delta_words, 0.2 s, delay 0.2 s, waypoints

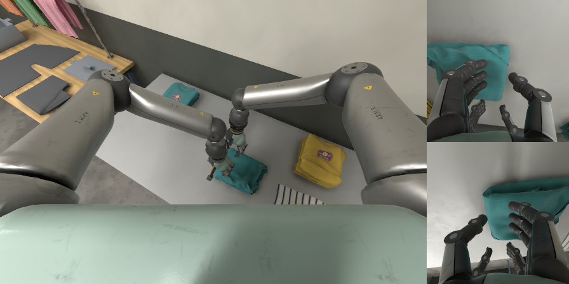R 100 700 357, 0 99 -12, 85 -6 -52, 39, tips 0 -29 145, 23 27 147, 0 28 147, -23 27 147. L 35 700 258, 11 99 6, -86 6 50, 39, tips 0 29 145, 23 -27 147, 0 -27 147, -23 -27 147. Base. Head 0 60. Camera 1584, 0 87 49, 100 0 0

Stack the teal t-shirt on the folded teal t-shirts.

R left 8 down 2 away 4 tipnear 1 tipright 3 open 9t500495500i500505500m500505500r500505500 L left 8 down 2 away 4 tipnear 1 tipright 2 open 9t500505500i500495500m500495500r500495500 B500499500 E500499
